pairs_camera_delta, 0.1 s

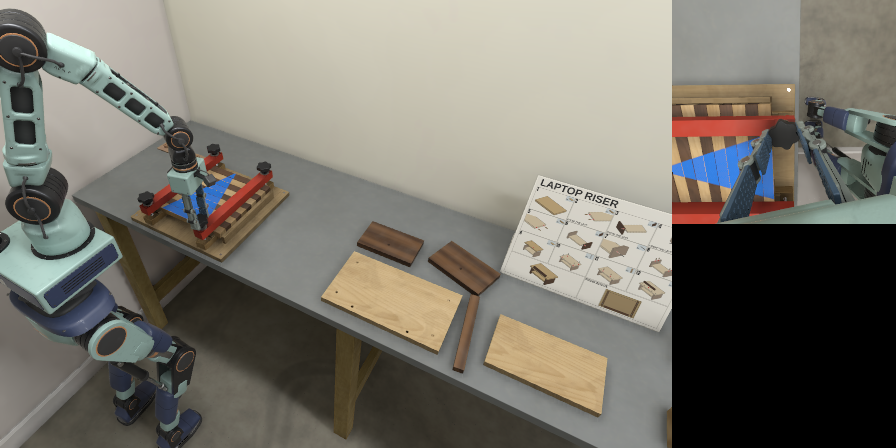R -398 -20 1271, -2 73 68, -25 66 -71, 42. Base. Camera 991, 2 -73 -68

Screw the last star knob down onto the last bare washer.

position x=+0 y=+1 z=-1 rotation rx=-0.5 ry=+21.9 rz=+20.5 grip=-10 | base forward=+0 left=+0 turn_left=+0.0
